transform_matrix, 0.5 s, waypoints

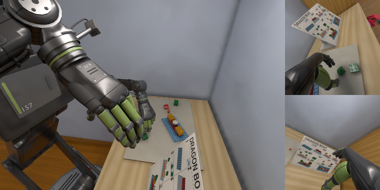R 463 -58 438, 0 0 -100, 100 0 0, 96, tips 15 -12 123, 21 106 124, 4 106 125, -13 107 122, -28 104 102. L 382 288 81, 0 -1 -100, -73 68 -1, 46, tips 15 -16 124, 24 -77 125, 6 -78 125, -10 -40 66, -21 -40 59. Base. Camera 611 -230 648, -35 77 -54, 91 41 -1
right matrix: 0.000 1.000 -0.004 0.463 1.000 0.000 -0.001 -0.058 -0.001 -0.004 -1.000 0.438; gripper: 0.096; thumb: 0.015 -0.012 0.123; index: 0.021 0.106 0.124; middle: 0.004 0.106 0.125; ring: -0.013 0.107 0.122; little: -0.028 0.104 0.102
left matrix: -0.683 -0.730 0.000 0.382 -0.730 0.683 -0.007 0.288 0.005 -0.005 -1.000 0.081; gripper: 0.046; thumb: 0.015 -0.016 0.124; index: 0.024 -0.077 0.125; middle: 0.006 -0.078 0.125; ring: -0.010 -0.040 0.066; little: -0.021 -0.040 0.059
base: 0.000 0.000 0.000

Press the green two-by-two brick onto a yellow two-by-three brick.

right matrix: 0.000 1.000 -0.003 0.463 1.000 0.000 0.000 -0.058 0.000 -0.003 -1.000 0.438
left matrix: -0.880 -0.475 -0.002 0.328 -0.475 0.880 -0.010 0.240 0.007 -0.008 -1.000 0.061; gripper: 0.044; thumb: 0.015 -0.017 0.124; index: 0.024 -0.076 0.125; middle: 0.006 -0.076 0.125; little: -0.021 -0.039 0.060
